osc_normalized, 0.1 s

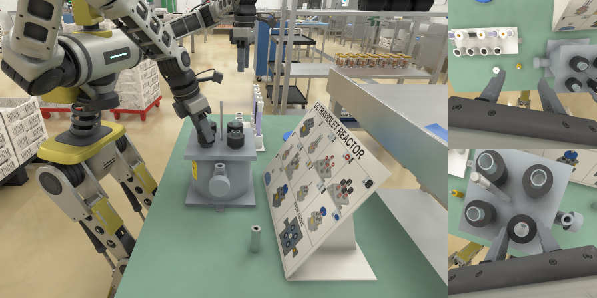R 384 -52 204, 24 25 -94, 71 -70 0, 47. L 419 230 332, 0 0 -100, 1 -100 0, 58. Base. Camera 641 -725 523, -26 85 -45, 96 29 1

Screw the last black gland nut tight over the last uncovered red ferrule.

[-0.002, 0.004, 0.000, -0.002, 0.000, -0.283, 0.33, 0.000, 0.000, 0.000, 0.000, 0.000, 0.000, -0.05, 0.000, 0.000, 0.000]
